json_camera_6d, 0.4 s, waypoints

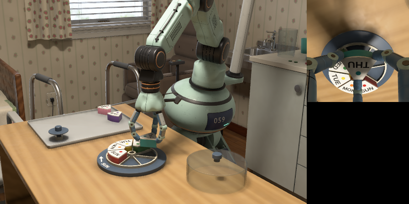R -10 108 1252, 0 96 29, -31 28 -91, 61, tips 0 -37 146, 32 19 146, -35 20 147. Base. Camera 556, 0 -96 -30
{"arm": {"position": [-0.010, 0.108, 1.252], "rotation": [0.950, 0.093, -0.298, -0.312, 0.277, -0.909], "gripper": 0.061, "thumb": [0.000, -0.037, 0.146], "index": [0.032, 0.019, 0.146], "middle": [-0.035, 0.020, 0.147]}, "base": [0.000, 0.000, 0.000]}

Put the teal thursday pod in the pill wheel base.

{"arm": {"position": [-0.011, 0.117, 1.256], "rotation": [0.952, 0.096, -0.291, -0.306, 0.275, -0.911], "gripper": 0.046, "thumb": [0.000, -0.032, 0.145], "index": [0.027, 0.019, 0.145], "middle": [-0.028, 0.015, 0.145]}, "base": [0.000, 0.000, 0.000]}
